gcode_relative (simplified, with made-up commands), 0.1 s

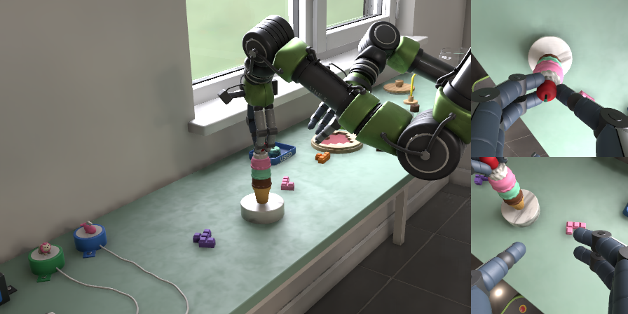R 534 141 162, 47 40 -79, 64 -77 0, 53, tips 0 -36 145, 12 34 146, -12 35 147. L 590 281 164, -3 2 -100, 87 -50 -3, 10, tips 0 13 144, 12 -14 146, -12 -13 146. Camera -95 1102 573, 63 -68 -38, -75 -66 -5

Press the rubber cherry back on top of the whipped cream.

T1 G91 G1 X0.0 Y0.0 Z0.0 A0.0 B0.0 C0.0 S53.4
T2 G91 G1 X0.0 Y0.0 Z0.0 A0.0 B0.0 C0.0 S0.0
